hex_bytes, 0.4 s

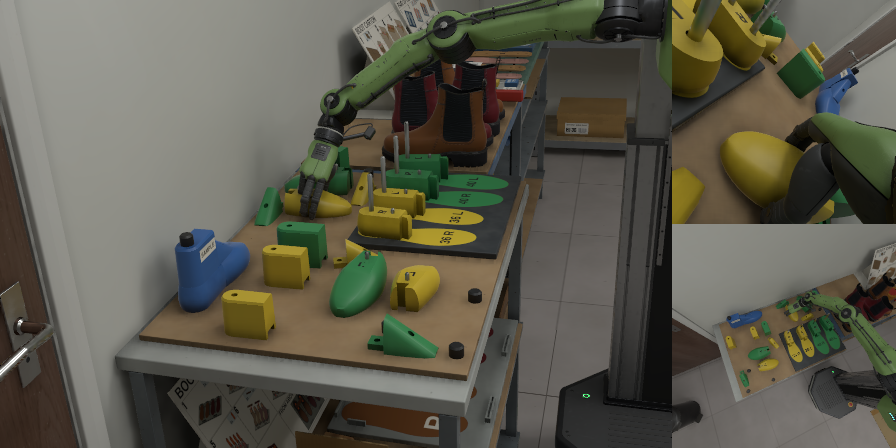R -93 718 1713, -24 97 7, -30 0 -95, 67, tips 16 6 125, 23 89 125, 5 89 125, -10 41 59. Base. Camera 746, -3 41 91, 100 7 0

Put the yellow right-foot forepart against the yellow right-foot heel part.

7BB7FF71080080080075A8008008008008008008008008008008047E8800800800
